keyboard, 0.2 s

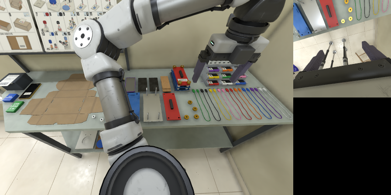R 212 223 266, 0 100 0, 100 0 0, 110. Base. Head 0 50. Camera 575, 0 77 64, 100 0 0

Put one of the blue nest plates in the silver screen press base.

> a13 f13 w6
